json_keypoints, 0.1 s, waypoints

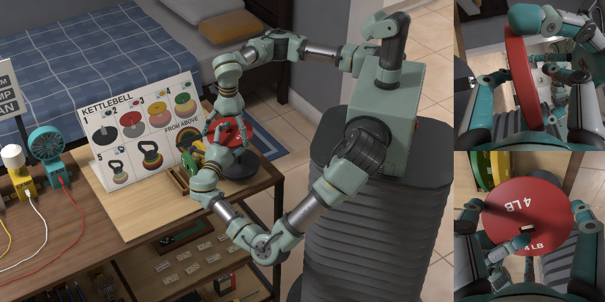R 487 12 1042, 0 0 -100, -90 -44 1, 142, tips 0 -84 145, 68 39 147, -69 40 147. L 483 15 1037, -3 -99 15, 35 13 93, 41, tips 0 32 146, 17 -21 146, -16 -21 143. Base. Camera -58 1368 2202, 29 -70 -65, -94 -35 -4
{"right": {"points": [487.7, 12.2, 1162.1, 559.7, 47.6, 1041.6, 414.5, -24.4, 1042.6], "thumb": [0.0, -84.2, 145.0], "index": [67.6, 38.9, 147.4], "middle": [-69.2, 40.2, 146.7]}, "left": {"points": [486.1, 133.8, 1019.2, 493.8, 19.1, 1065.1, 472.3, 11.3, 1008.3], "thumb": [0.0, 32.4, 146.2], "index": [17.2, -20.9, 146.0], "middle": [-15.7, -21.2, 143.4]}, "base": [0.0, 0.0, 0.000]}

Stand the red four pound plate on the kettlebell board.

{"right": {"points": [486.9, 11.6, 1166.8, 517.5, 26.4, 1047.0, 457.6, -3.3, 1046.7], "thumb": [0.0, -47.7, 151.2], "index": [19.0, 10.5, 148.8], "middle": [-19.6, 12.9, 149.6]}, "left": {"points": [485.0, 133.3, 1018.3, 496.1, 19.8, 1073.5, 467.9, 9.4, 998.1], "thumb": [0.0, 31.8, 146.8], "index": [25.4, -17.4, 146.8], "middle": [-48.5, -26.6, 145.5]}, "base": [0.1, 0.6, -0.001]}
